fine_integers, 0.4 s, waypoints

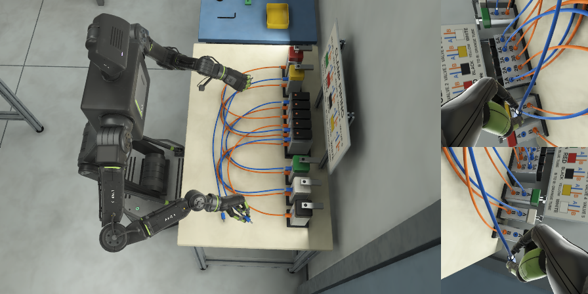R 499 -400 141, 60 -53 -60, 66 75 0, 1, tips 14 36 124, 17 58 126, 7 45 63, -10 43 56, -22 41 51. L 501 199 141, 60 54 -60, -66 75 1, 3, tips 14 -31 124, 18 -54 126, 6 -45 63, -11 -43 56, -22 -42 51. Base. Camera 441 -787 1607, -3 42 -91, 100 4 -1
49926,-40009,14136,7899,20982,-3993,68,1353,3571,12383,1714,5785,12582,672,4493,6260,-1039,4288,5593,-2169,4134,5111,50119,19857,14140,-7819,21009,4123,306,1407,-3131,12437,1753,-5350,12558,642,-4524,6284,-1059,-4286,5564,-2201,-4218,5065,0,0,0

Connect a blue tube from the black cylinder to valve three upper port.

57836,-37733,16040,2687,21868,-1413,50,1953,5975,11382,2042,3193,11387,669,4496,6255,-1064,4322,5570,-2122,4130,5107,57846,9599,15853,-2462,21930,1363,0,1758,-5748,11463,2070,-2852,11256,640,-4436,6327,-1079,-4297,5522,-2154,-4225,5081,1,-3,-2
